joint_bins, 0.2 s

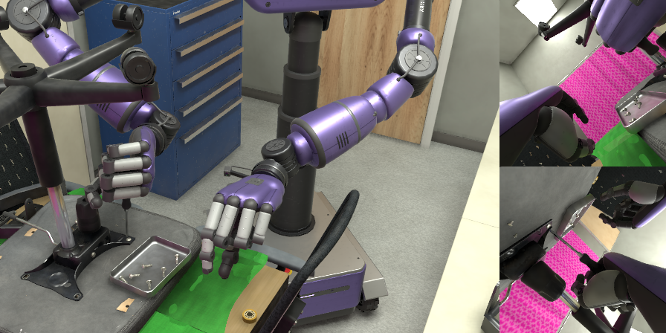R joints -3 72 -47 121 -57 -87 25, 570 -755 933, 36 -92 14, 93 37 0, 0, tips 61 113 179, 36 73 111, 9 70 112, -18 66 103, -39 65 96. L joints 54 -19 -98 52 140 39 -77, 754 -480 793, 57 -42 -71, -52 49 -70, 25, tips 26 -46 218, 37 -119 220, 3 -76 130, -18 -70 116, -37 -69 104. Torso joints 506. Camera 1647 -705 1605, -81 26 -52, 29 96 2

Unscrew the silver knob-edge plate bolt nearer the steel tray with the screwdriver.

128 128 129 128 129 128 129 0 128 128 128 128 128 128 128 128 128 128 128 128 128 128 128 128 128 128 128 128 128 128 38 128 128 128 128 128 128 128 128 128 128 128 128 128 128 128 128
